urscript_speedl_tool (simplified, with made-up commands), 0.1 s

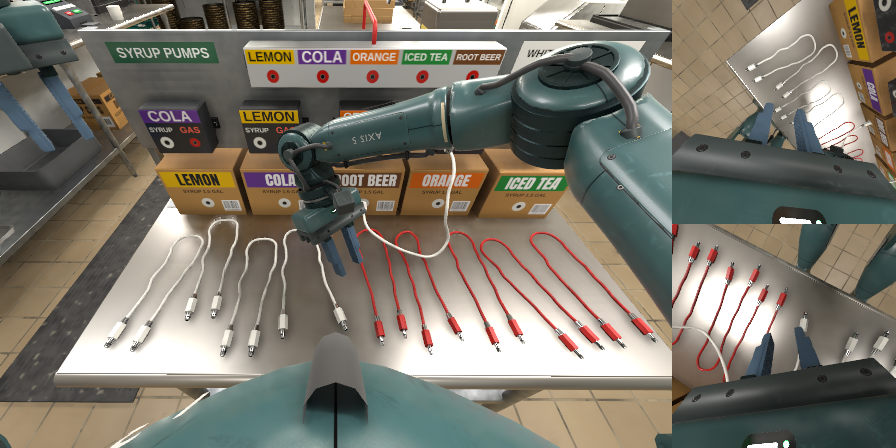R 21 393 288, 33 87 -37, -75 0 -66, 30. L -332 163 311, 0 100 1, 71 -1 70, 30. Base. Head 0 46. Camera 520, 0 72 70, 100 0 0

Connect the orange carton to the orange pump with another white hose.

right: speedl(in_tool([-0.028, 0.081, 0.128, -0.49, 0.23, 0.74]), a=5)
right: rq_move(185)
left: speedl(in_tool([0.000, 0.000, 0.000, 0.00, 0.00, 0.00]), a=5)
left: rq_move(185)
set_base([0.000, 0.000, 0.00])
set_head([0.00, 0.00])
